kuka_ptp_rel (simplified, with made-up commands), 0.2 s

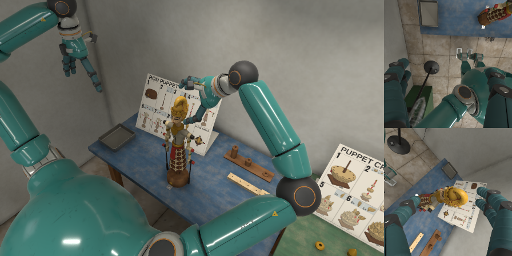R joints 128 64 -53 96 131 -77 21, 432 -3 494, -1 71 -71, 61 56 55, 97, tips 0 -58 146, 12 57 147, -12 57 147. L joints 38 139 25 94 -34 115 -56, 301 320 510, 0 0 -100, 0 -100 0, 126, tips 0 75 145, 12 -74 147, -12 -74 147. Torso joints 403. Base. Camera -80 -380 991, 60 41 -69, 60 -80 4

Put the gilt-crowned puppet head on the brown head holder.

R: PTP_REL {A1 -3.65, A2 2.32, A3 0.81, A4 1.18, A5 0.93, A6 5.19, A7 3.12}
R: GRIP(98.5)
